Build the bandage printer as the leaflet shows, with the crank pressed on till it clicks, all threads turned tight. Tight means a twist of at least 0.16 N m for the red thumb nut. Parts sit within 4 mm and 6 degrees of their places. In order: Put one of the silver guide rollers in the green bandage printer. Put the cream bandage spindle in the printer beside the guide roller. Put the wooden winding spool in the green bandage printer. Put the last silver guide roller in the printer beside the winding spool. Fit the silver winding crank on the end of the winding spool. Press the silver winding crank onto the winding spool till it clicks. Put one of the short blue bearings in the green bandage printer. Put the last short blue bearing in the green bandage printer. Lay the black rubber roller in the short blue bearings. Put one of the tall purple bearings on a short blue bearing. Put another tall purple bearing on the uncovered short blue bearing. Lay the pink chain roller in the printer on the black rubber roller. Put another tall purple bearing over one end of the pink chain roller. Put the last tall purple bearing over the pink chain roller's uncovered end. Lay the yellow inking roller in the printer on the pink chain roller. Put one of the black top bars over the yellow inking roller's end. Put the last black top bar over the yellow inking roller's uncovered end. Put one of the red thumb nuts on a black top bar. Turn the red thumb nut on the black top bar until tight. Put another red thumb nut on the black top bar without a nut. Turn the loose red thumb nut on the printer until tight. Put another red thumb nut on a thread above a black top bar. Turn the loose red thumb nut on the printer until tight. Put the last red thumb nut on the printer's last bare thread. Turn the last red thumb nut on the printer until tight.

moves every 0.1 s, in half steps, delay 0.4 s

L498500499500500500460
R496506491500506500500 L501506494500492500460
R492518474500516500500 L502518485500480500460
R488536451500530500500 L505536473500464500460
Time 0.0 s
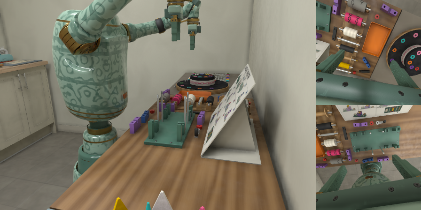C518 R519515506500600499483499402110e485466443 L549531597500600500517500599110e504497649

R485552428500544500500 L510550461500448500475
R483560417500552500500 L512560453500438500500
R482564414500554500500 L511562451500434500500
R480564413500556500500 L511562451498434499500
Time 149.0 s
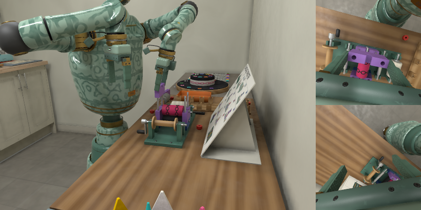C518 R468546443500600500445500583110e400506423 L503564499480598506527500596089e538483558

L500520500
L500508500
hold
hold
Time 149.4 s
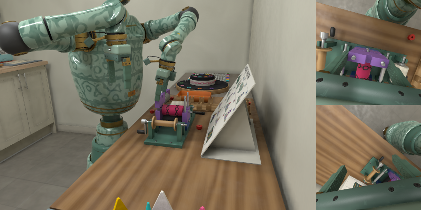C518 R468546443500600500445500583110e401506423 L503575499480598506527500596089e539490556

L499502502500500500510
L499502502500500500508
hold
hold
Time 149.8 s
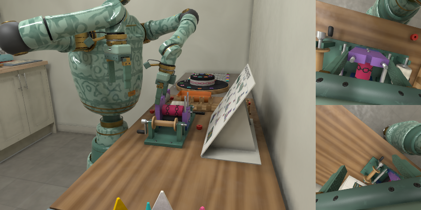C518 R468546443500600500445500583110e401506423 L503577499480598506527500596089e539492555

L500486500
L500462500
L500438500
L499420502
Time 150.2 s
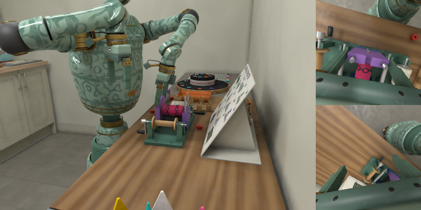C518 R468546443500600500445500583110e401506423 L503578499480598506527500596097e539492555

L499418502
L499428502
L500450500
L500478500
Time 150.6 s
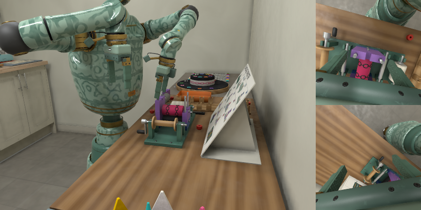C518 R468546443500600500445500583110e401506423 L503568498480598506527500596097e539487557

hold
hold
hold
L499498502 B499500500
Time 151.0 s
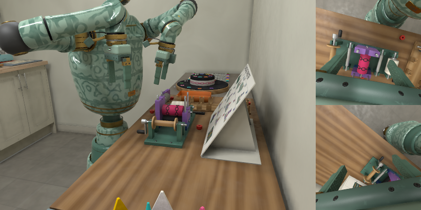C518 R468546443500600500445500583110e401506423 L503555499480598506527500596097e538479560

B491502500
B476505501
B461508501
B453510501
B453510502
B460508502
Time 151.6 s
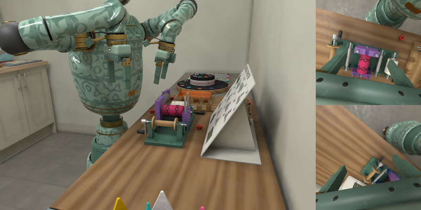C518 R468547443500600500445500583110e400506424 L502555499480598506527500596097e537479561

B474505501
hold
hold
hold
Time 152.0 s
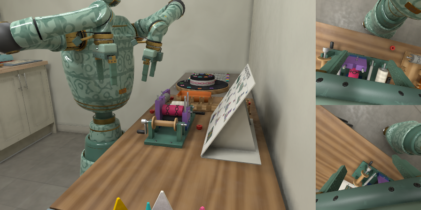C518 R454546457500600500444500583110e386506436 L488555513480598505526500596097e523479574

hold
hold
hold
hold
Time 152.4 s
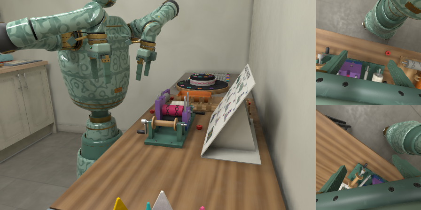C518 R449546462500600500444500583110e382506441 L483555518480598505526500597097e518479579

L506506520500500500505
L512512545501502503500
L523520570
L530528589502502504500
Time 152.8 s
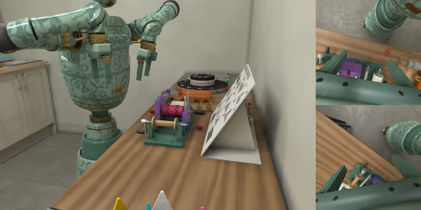C518 R449546461500600500444500583110e382506441 L483555517480598506526500597097e518479578

L530530596504504505500
L530530596503504507500
L531530599501504505500
L533530600502504504500
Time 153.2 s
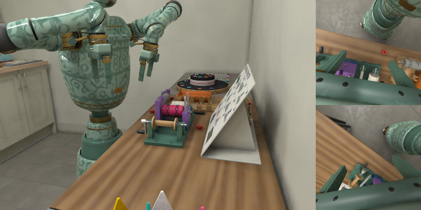C518 R449546461500600500444500583110e382506441 L486558525479598506527500596102e523479585

L532530597504504505500
L532532597504502505500
L531532599504502505500
L531530599504504505500
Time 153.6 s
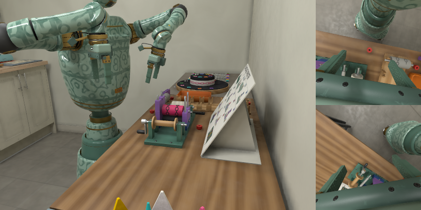C518 R449546461500600500444500583110e382506441 L493564546475596508529500596102e531483603

L532530597502504504500
L532530597502504504500e488538600
L534530598504504505500e480550605
L534532598e470556606
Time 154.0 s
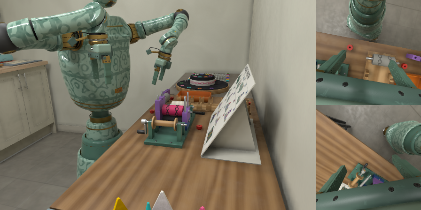C518 R449546461500600500444500583110e382506441 L499570564472595509531500595102e535488624

L534532598503502502500e460554604
L534532598504504505500e453550596
L534530598504504505500
L533530595502504504500
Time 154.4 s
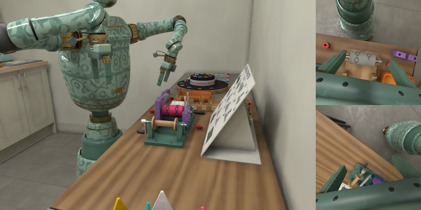C518 R449546461500600500444500583110e382506441 L506578588468594512534500594102e533496646

L527524578503504502500
L520518559503502502500
L512508531
L503502511
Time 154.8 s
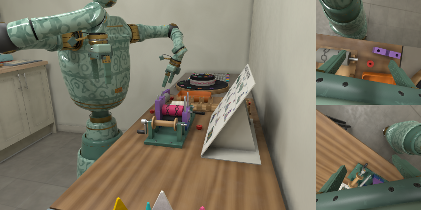C518 R449546461500600500444500583110e382506441 L513584608465593514536500593102e523507667

hold
L500500500
L500502500
L493514503
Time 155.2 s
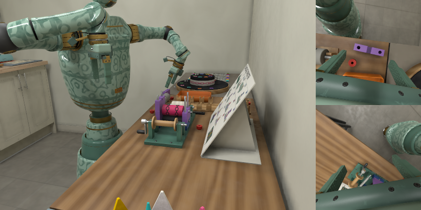C518 R449546461500600500444500583110e382506441 L517588621463592515537500593102e516509675

L484530507499500497500
L479540508
L479544508
L484538507
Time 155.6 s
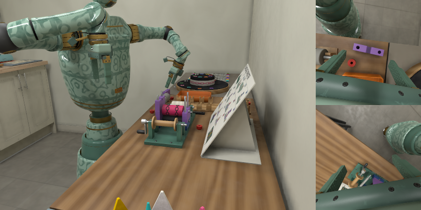C518 R449546461500600500444500583110e382506441 L517589621463592515537499593102e516509675

L488528504
L493514503
hold
L500500500
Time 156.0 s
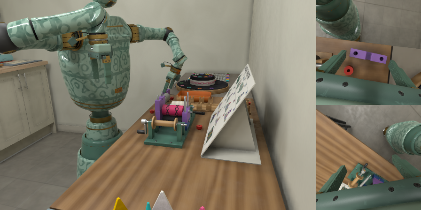C518 R449546461500600500444500583110e382506441 L513596623464592515537499593102e516511675

hold
L500500500500502500480
hold
L499498502500500500500
hold
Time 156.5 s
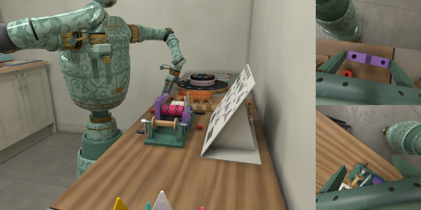C518 R449546461500600500444500583110e382506441 L512600623464592515537499593102e516512675

L498496499
L498476499500500500492
L499452497498502499500
L504426486497510498500
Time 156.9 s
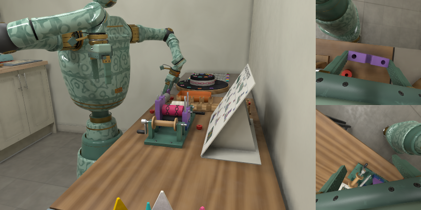C518 R449546461500600500444500583110e382506441 L512600623464592516538499593089e516512675

L505412468492520498500
L508420441486536496500
L510436419480550495500
L512456407478558494500
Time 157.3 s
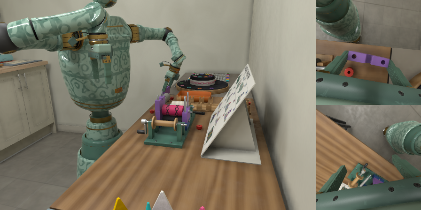C518 R449546461500600500444500583110e382506441 L511594623465593515539500592089e514511677

L513470402476562493500
L511476401479564492500
L514478401480564490500
L513478398481564489500
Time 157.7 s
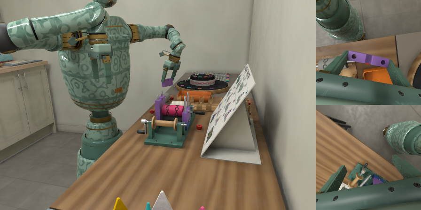C518 R449546461500600500444500583110e382506441 L514578609473595513564508576089e518507673

L512478400484564488500
L514478401487564487500
L515478399487566487500
L515478399489566487500
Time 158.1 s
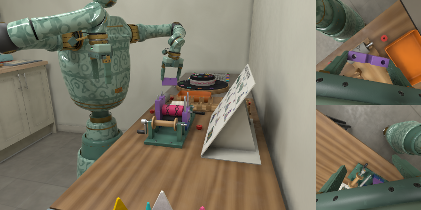C518 R449546461500600500444500583110e382506441 L517573588485598510592511537089e530504655

L514478401492566486500
L514478401493566484500
L514478401496566484500
L515478399499566483500
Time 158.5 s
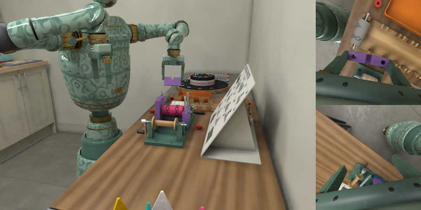C518 R449546461500600500444500583110e382506441 L520568567497600505599504489089e536502636

L515478399500564481500
L514478401502564482500
L514476401503564480500
L515476399505566480500
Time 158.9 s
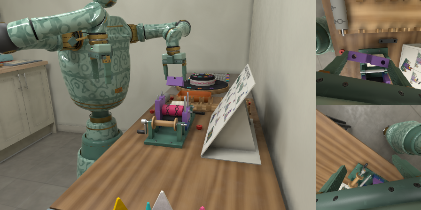C518 R449546461500600500444500583110e382506441 L523564545509600501582493443089e537502616

L517476400508564479500
L517478400509564477500
L516478402510562476500
L513480405512560477500
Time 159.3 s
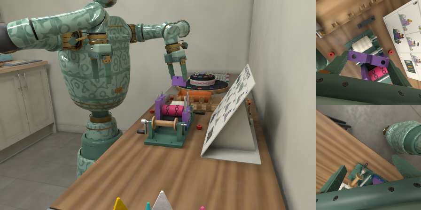C518 R449546461500600500444500583110e382506441 L525559527520598497551487415089e534503598

L514486412514554478500
L510506438510540483500
L507520465505524489500
L506518487
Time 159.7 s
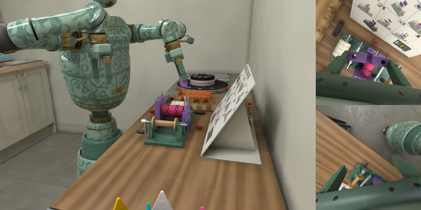C518 R449546461500600500444500583110e382506441 L529554503534594492499492400089e526505580

hold
L500500500
hold
L499500502
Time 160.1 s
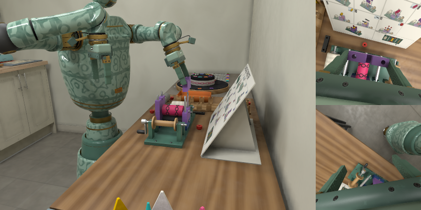C518 R449546461500600500444500583110e382506441 L531556491540591489473501404089e518509569

L498508503502500501500
L496516502502500504500
L495518501
L497516501
